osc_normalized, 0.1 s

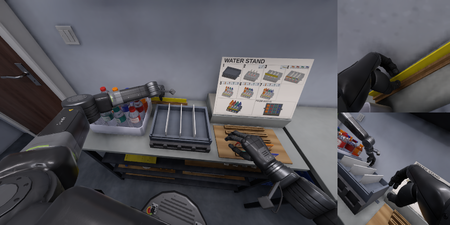R 386 -132 153, 52 48 -71, 52 48 71, 16, tips 15 31 124, 24 62 125, 7 62 125, -10 41 66, -21 39 59. L 664 279 61, 21 5 -98, -96 -20 -21, 16, tips 15 -31 125, 24 -63 125, 6 -63 125, -10 -40 66, -21 -39 60. Base. Head 19 45. Camera 94 26 586, 63 23 -74, 32 -95 -2

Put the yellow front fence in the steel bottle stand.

[0.000, 0.000, 0.000, 0.000, 0.000, 0.000, 0.68, 0.000, 0.000, 0.000, 0.000, 0.000, 0.000, 0.000, 0.000, 0.000, 0.000, 0.000, 0.000, 0.000, 0.000, 0.000, 0.008, 0.001, -0.026, 0.000, 0.000, 0.000, 0.66, 0.000, 0.000, 0.000, 0.000, 0.000, 0.000, 0.000, 0.000, 0.000, 0.000, 0.000, 0.000, 0.000, 0.000, 0.000, 0.000, 0.000, 0.000, 0.000, 0.000]
